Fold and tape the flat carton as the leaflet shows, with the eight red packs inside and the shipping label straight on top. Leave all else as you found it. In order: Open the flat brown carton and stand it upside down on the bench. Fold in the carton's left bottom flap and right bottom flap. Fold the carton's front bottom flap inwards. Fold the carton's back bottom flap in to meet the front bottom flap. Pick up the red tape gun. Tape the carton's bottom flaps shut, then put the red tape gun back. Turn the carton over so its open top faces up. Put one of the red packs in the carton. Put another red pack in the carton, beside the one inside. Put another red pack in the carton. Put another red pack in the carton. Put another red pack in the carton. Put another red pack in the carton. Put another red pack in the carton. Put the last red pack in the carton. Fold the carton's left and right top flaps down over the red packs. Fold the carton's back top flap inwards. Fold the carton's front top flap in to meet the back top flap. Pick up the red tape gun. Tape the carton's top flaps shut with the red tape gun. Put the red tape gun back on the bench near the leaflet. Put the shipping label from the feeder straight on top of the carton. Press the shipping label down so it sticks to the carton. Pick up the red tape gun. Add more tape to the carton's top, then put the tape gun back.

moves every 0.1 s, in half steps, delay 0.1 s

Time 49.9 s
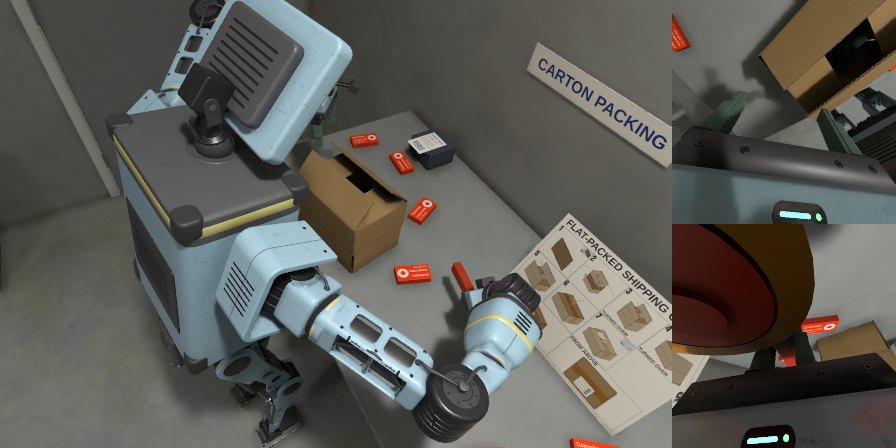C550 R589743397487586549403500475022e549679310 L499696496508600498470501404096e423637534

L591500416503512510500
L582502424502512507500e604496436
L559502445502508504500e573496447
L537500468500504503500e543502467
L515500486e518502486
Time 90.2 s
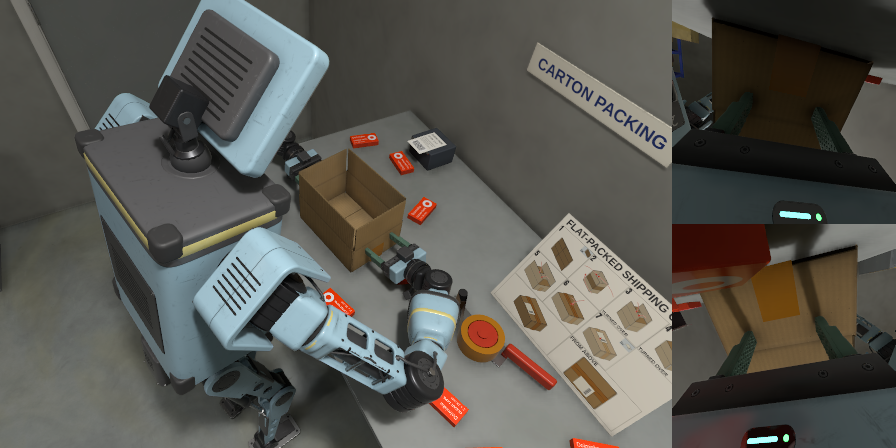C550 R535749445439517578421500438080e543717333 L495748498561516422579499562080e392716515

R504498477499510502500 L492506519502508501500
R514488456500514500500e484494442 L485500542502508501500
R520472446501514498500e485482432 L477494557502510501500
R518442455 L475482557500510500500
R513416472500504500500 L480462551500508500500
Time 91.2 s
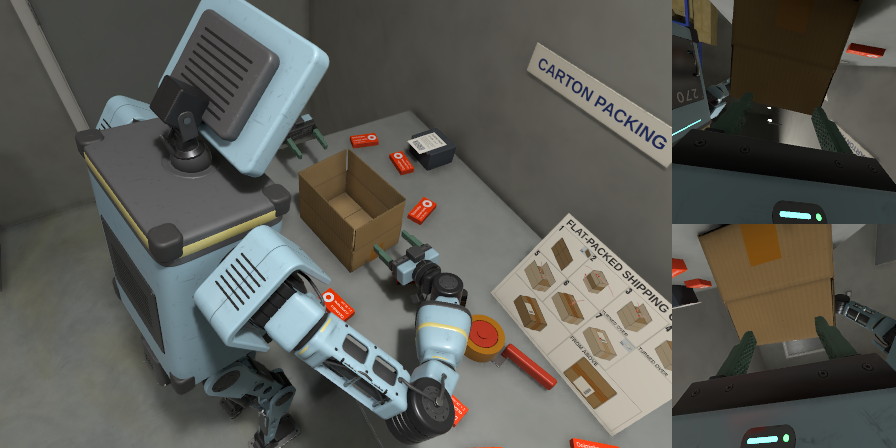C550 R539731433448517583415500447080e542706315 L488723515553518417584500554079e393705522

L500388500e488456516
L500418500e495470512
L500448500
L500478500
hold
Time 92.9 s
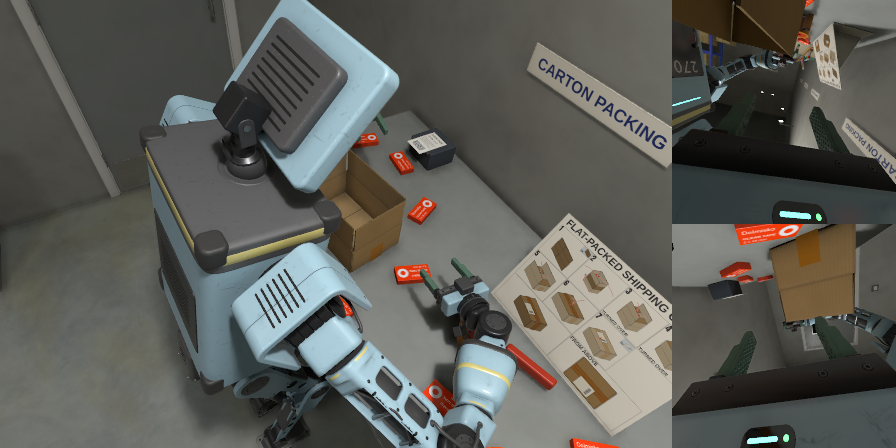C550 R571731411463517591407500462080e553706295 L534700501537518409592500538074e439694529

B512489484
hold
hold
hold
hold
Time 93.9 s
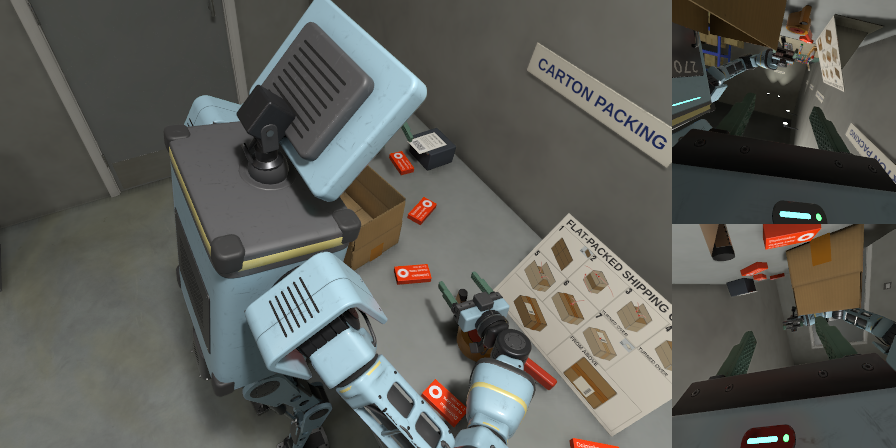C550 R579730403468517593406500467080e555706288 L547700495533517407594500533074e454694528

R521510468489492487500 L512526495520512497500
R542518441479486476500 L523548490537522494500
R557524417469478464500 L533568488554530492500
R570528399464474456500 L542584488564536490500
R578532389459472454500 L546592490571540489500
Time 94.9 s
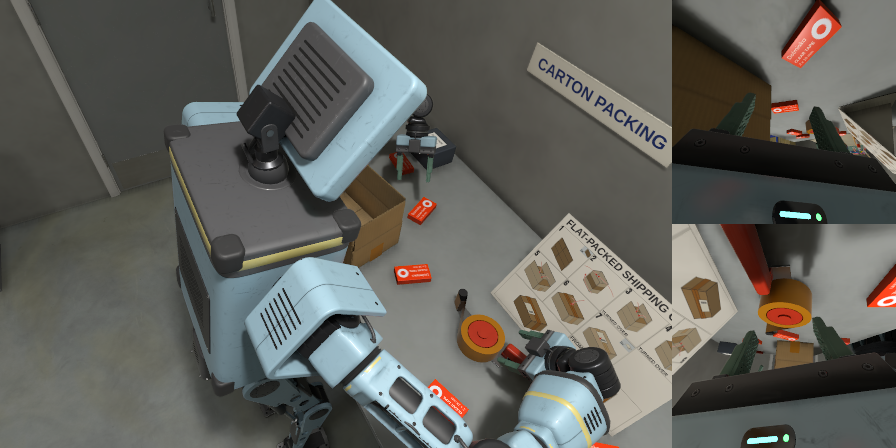C550 R609742361470579554434524428074e562691287 L564735491499588452594484469074e488687517

R587528385457470453500 L545570501561534491500e552498457
R590522384458470451500 L534550500545524492500e535500467
R589520386458472451500 L521528499528514494500
R586518391460472452500 L509512500513508496500
R577518405463474458500e494490490 L501506498503502499500
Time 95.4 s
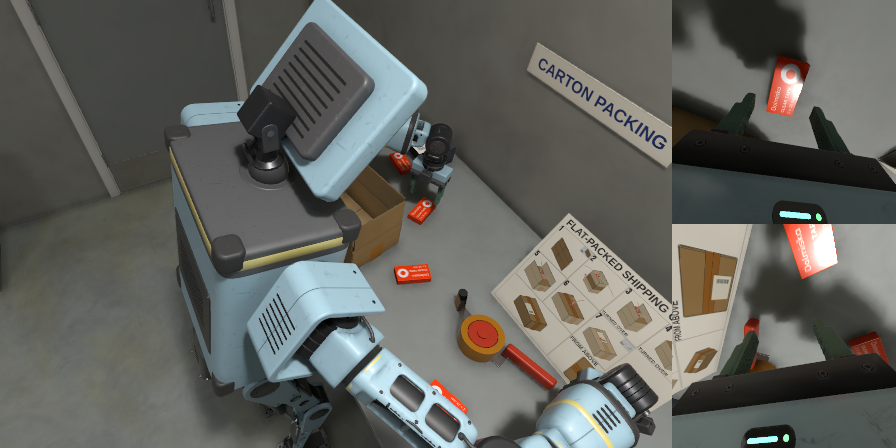C550 R633748329502599514466514407074e563686287 L575750491500600499580499440074e500686507

R558512431474480468500
R537506459483488480500
R517504480492494489500
hold
hold
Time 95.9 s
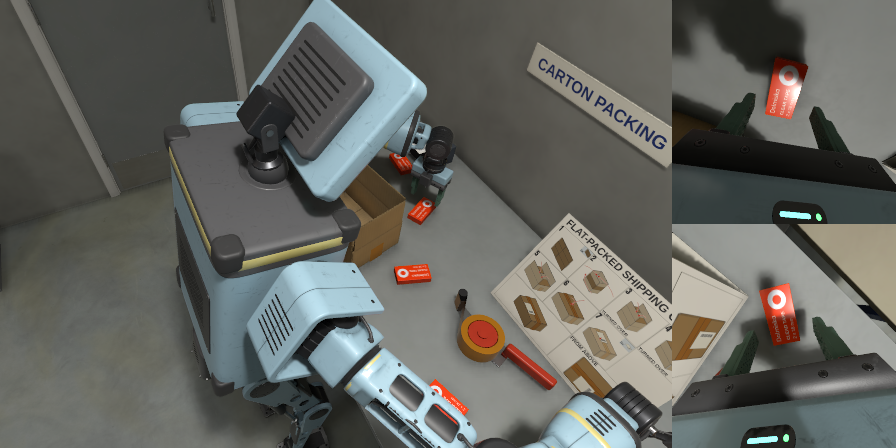C550 R646751312525597496483500401074e561685285 L575751491500600500579500439074e500686506

hold
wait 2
R499502502
L499502502
hold
hold
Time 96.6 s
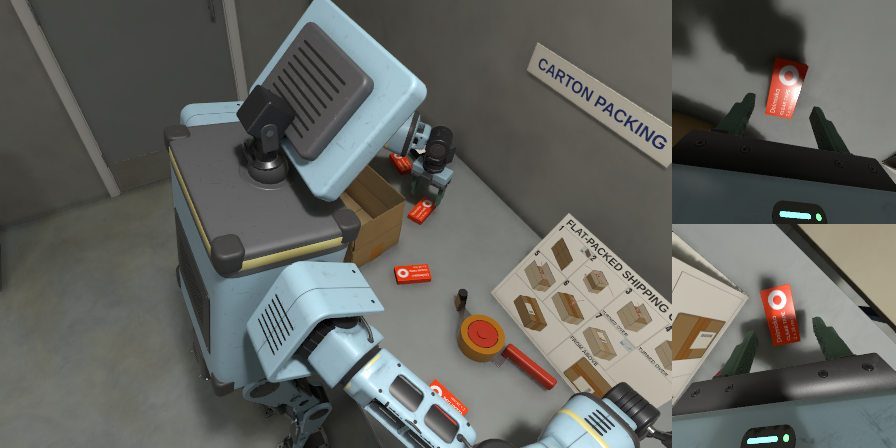C550 R646751313526597496483500401074e561685285 L575751491500600500580500439074e500686506

hold
R503518504 L501518498
R505538507 L501538498
R508556506 L501556498
R513560505 L503562499
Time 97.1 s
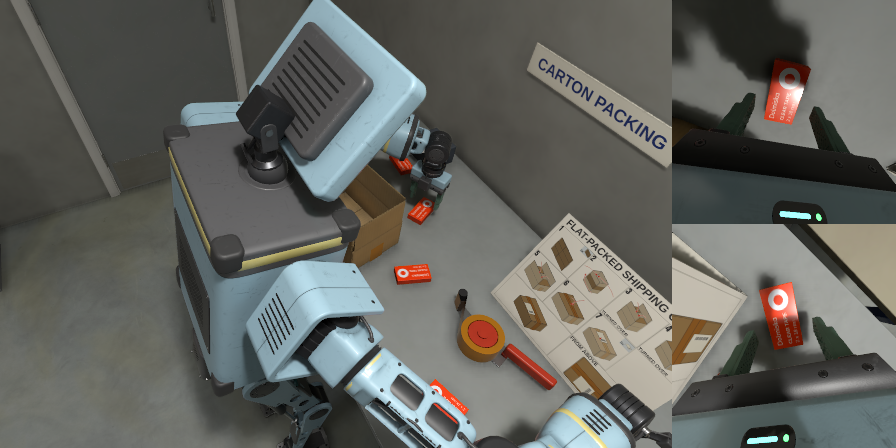C550 R646757314525597496483500401074e562687286 L575757491500600500580500439074e500688505

R512554502 L501556498
R510540498 L500542500
R505520498 L500522500
hold
hold
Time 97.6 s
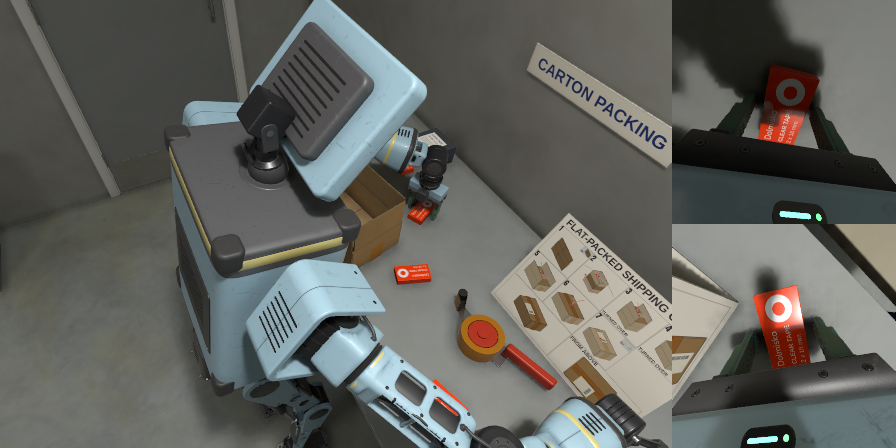C550 R649767314526597496483500401074e564693292 L575768491500600500580500439074e501695502

R500500500500500500474 L500500500500500500474
L500500500
hold
R500500500
hold
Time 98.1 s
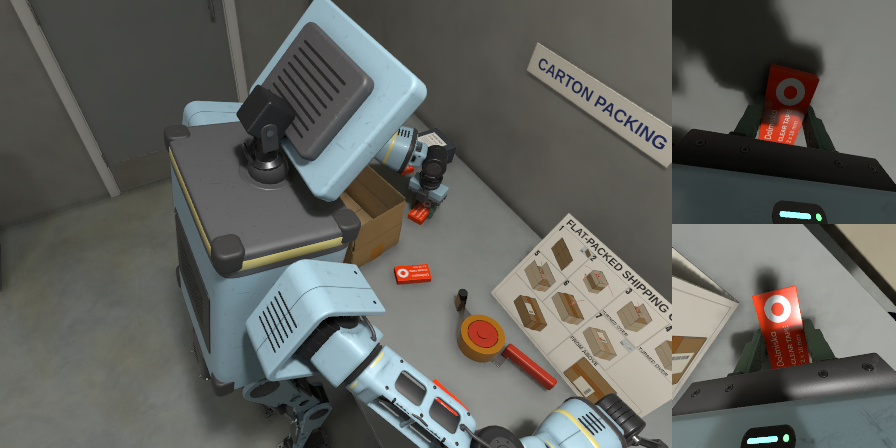C550 R649767314526597496483500401049e564693292 L575768491500600500579500439049e501695502

hold
R500498500 L500498500
R497486501 L500484500
R492468503 L500464500
R485442503 L500430500e497460519
R478426502 L500402500
R481434501 L500386500
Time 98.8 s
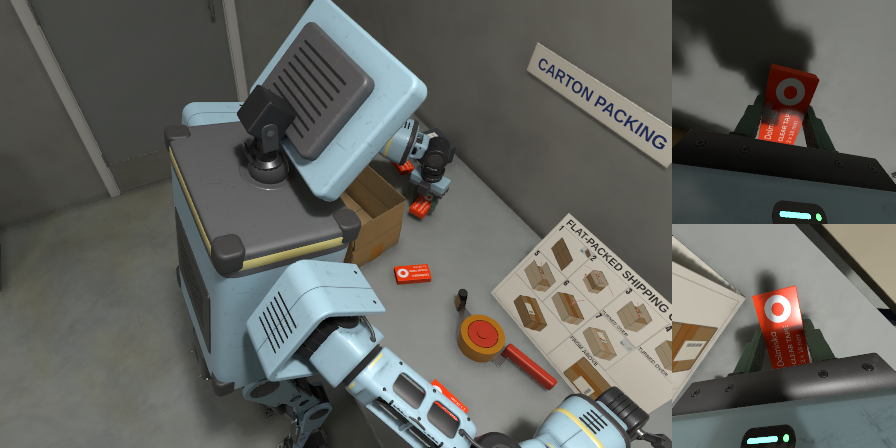C550 R647759315526597496483500401049e563690289 L575757491500600500580500439049e500691504

R488458501 L498394499
R496480500 L502420501
L502450501
L500478500
L500492500
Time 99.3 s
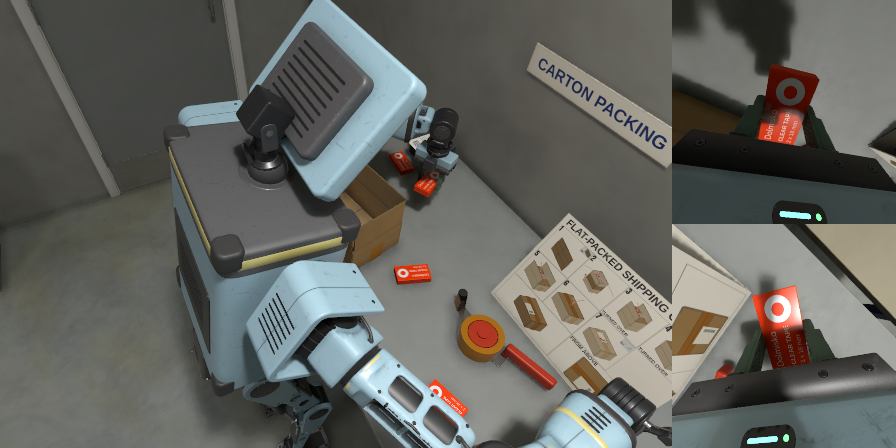C550 R644751315525597496483500401049e561685284 L575736491500600500579500439049e500680508

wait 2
B499501500
L500500500 B498505498
B496509496
B493514494
B491519492
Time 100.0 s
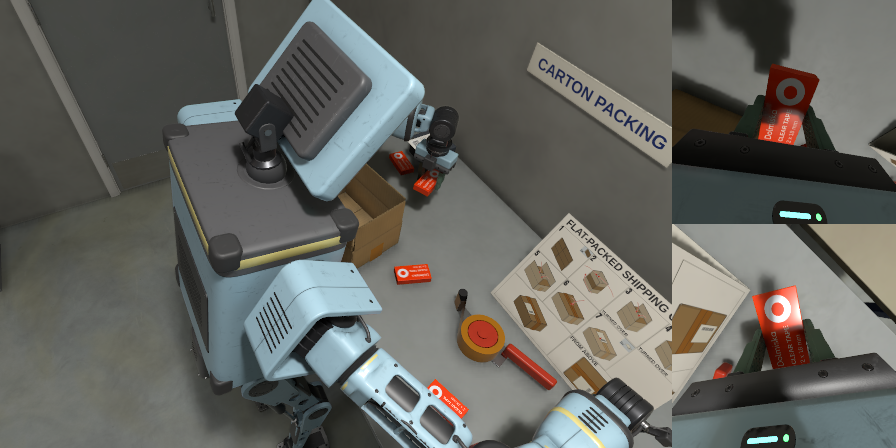C550 R642751315525597496482500402049e557685286 L574735492500600500579500439049e498679510

B489524489
B487528488
B486531487
B485533486
R499498502 B483535485
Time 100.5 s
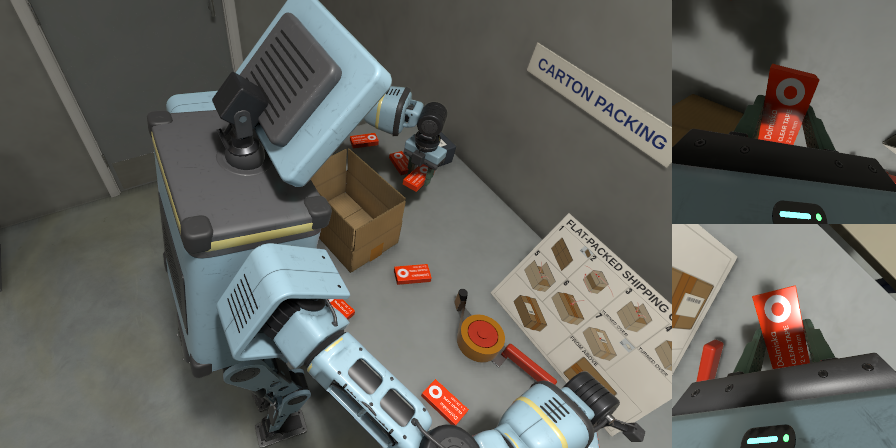C550 R628751317525597495479500402049e543685291 L567735496500600500577500436049e492679517

B483536484
B483537484
B483538484
B483537484
B483536484
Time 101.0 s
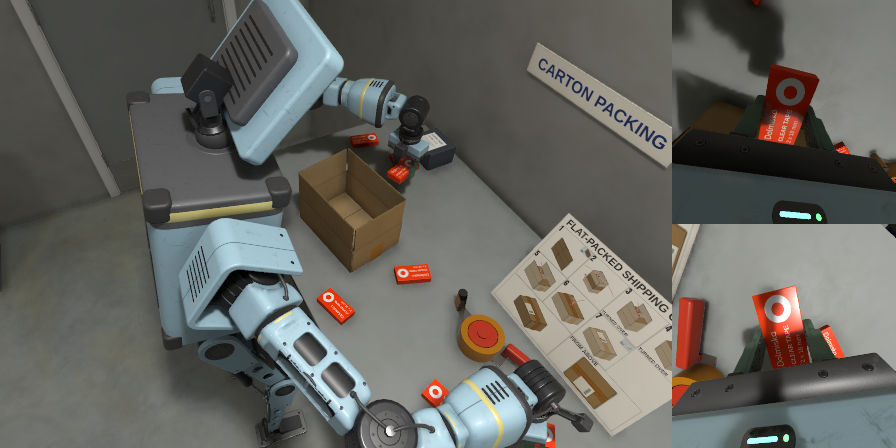C550 R606750321525597493473500404049e520685300 L555735504500600500573500431049e482679528

B484534485
B485531487
B487528488
B489524489
B491520491
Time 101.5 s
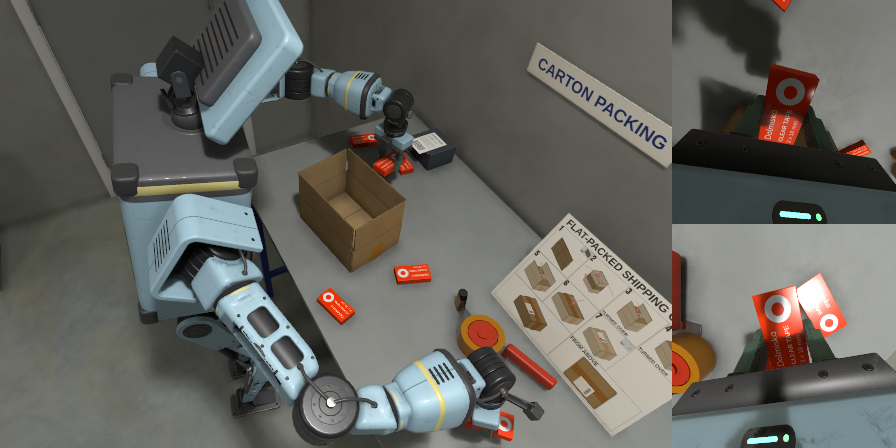C550 R585750327525597492467500406049e496685311 L545735511500600500569500427049e473679541

B493516493
B495511495
B497506498
hold
hold
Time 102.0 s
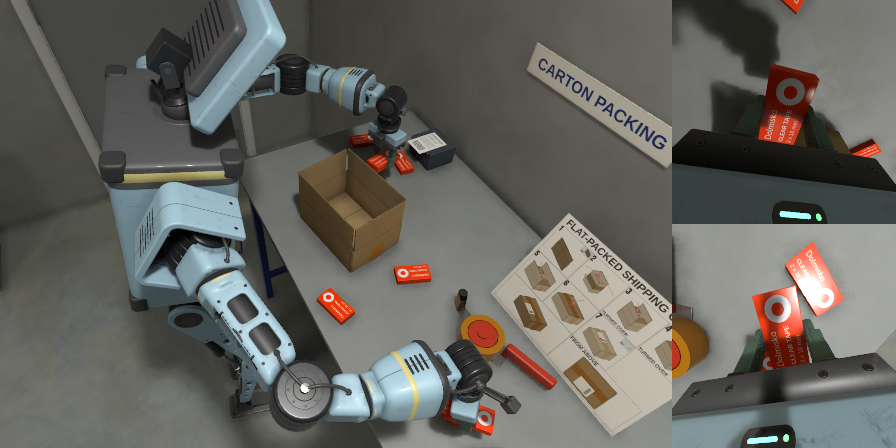C550 R578750329524597491465500406049e491685314 L542735514500600500567500426049e471679545

hold
hold
hold
R495488511500498500500 L491494510501508498500
R490476526499494502500 L479486521501516498500
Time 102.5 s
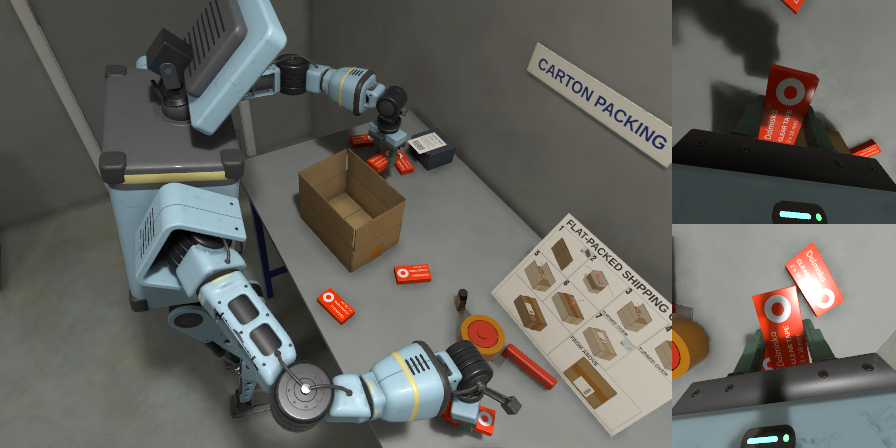C550 R578750329524597491466500406049e491685314 L542735514500600500567500426049e471679545

R483454549499488504500 L462472541499530496500
R476434570499484504500 L443462556499546491500
R470420585498480506500 L425454567499556489500
R466414590500478506500 L413452565499562489500
R465412594500478506500 L403454556501564490500e394478578
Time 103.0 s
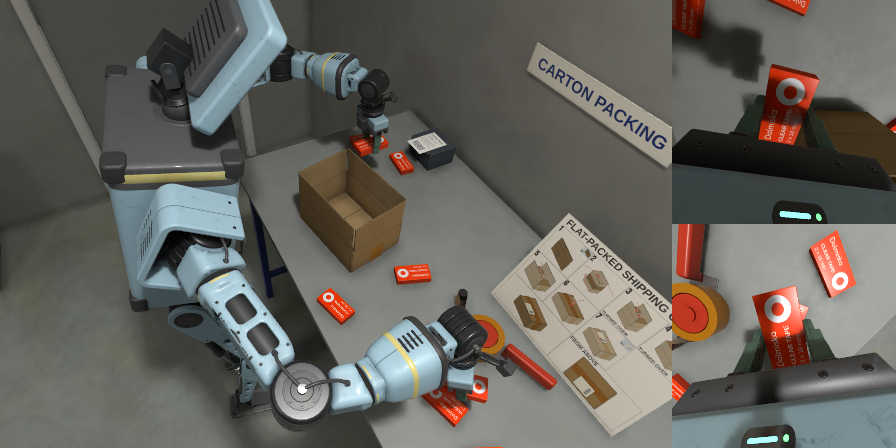C550 R572734346522597493479498402049e492681314 L528726528507600498534496406049e452676565

R465414594500478506500 L394458545501564490500e387478568
R466418598500478508500 L387464532501562490500e382484558
R464422602500478508500 L383468520501562490500e379486546
R463436608500476508500 L390476510503558490500
R461446614500476506500 L405478504503550490500
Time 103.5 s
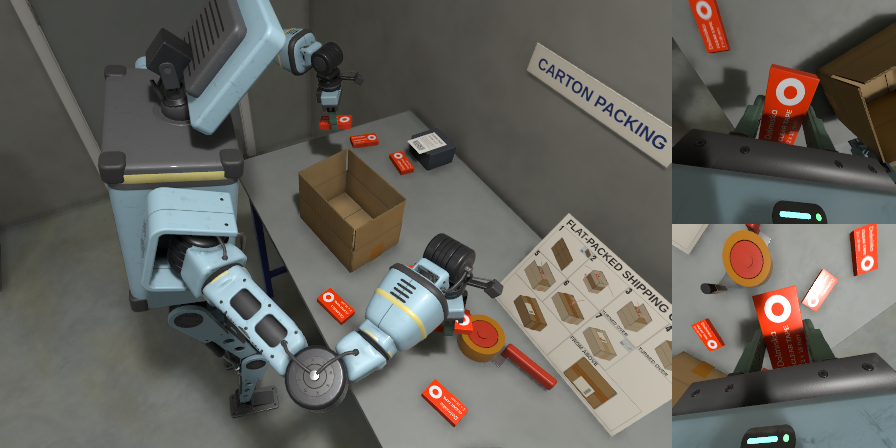C550 R562712372517598497500497400049e501679322 L498716537516599494476497403049e420671579

R457466619500476508500e549480557 L429488501500536494500
R456480622498476508500e546462556 L456494499499522497500
R457490625500476506500e544456562 L479498500500510500500
R457496625500476506500e543470572
R455500624500476508500e542472582 L500500500
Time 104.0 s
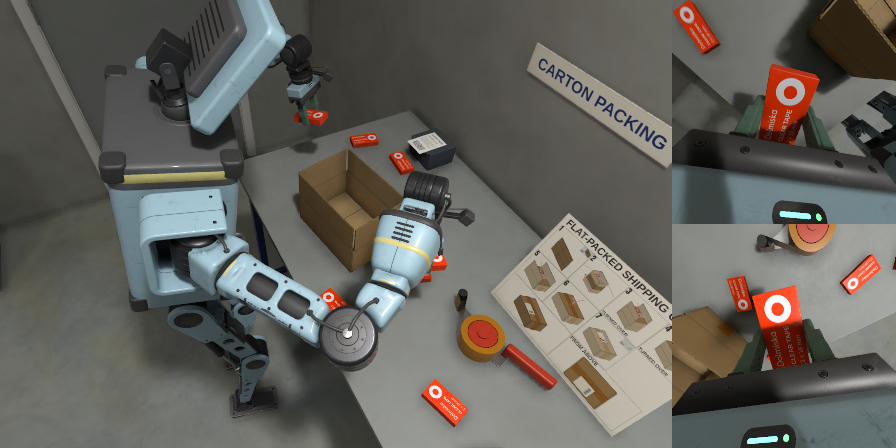C550 R552705401512599499520497402049e511672335 L485713537519598490453500411049e408670581

R455500626500474508500e539476590
R455498624500476506500e533484596
R455502624500476506500e526496604
R455500626500476506500e521488609
R454502622500476506500e513474607
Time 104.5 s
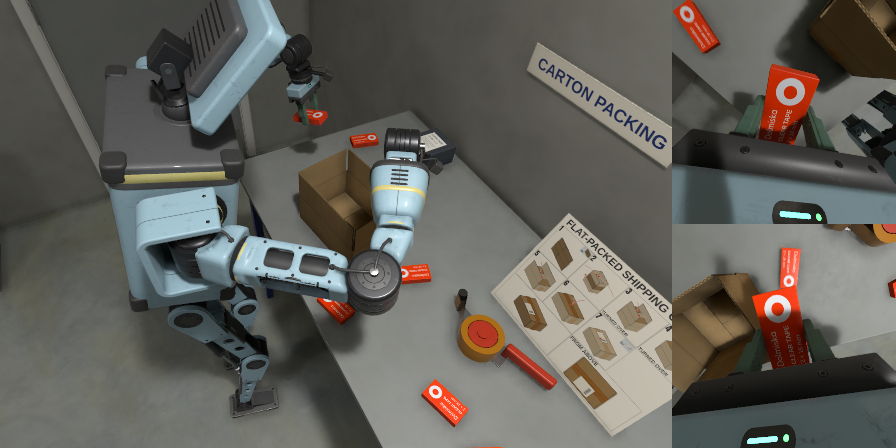C550 R540705435506600500542497409049e521667361 L485713537518598491454500411049e408670581

R458502617500478506500e506478604
R464496604501480504500
R473500575501486504500
R482500545501492503500
R492500519502496501500
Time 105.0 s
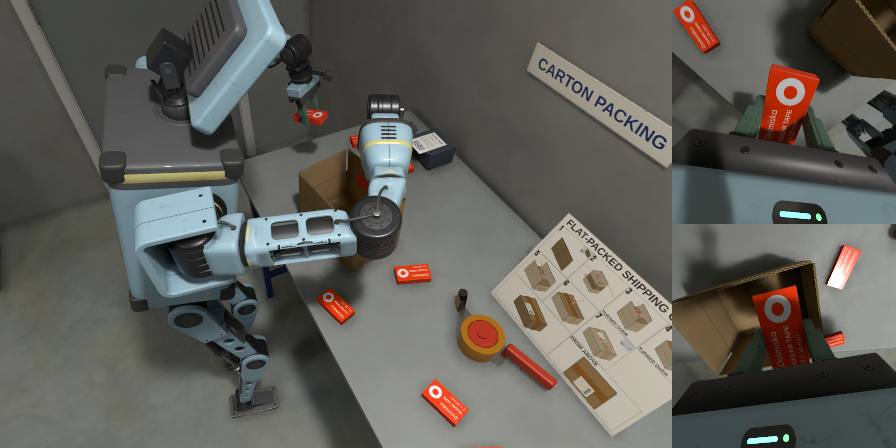C550 R529705463500600500558499419049e522664387 L485713538518598490454500411049e408670581

R498500506
hold
hold
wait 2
R501500498
R501498498
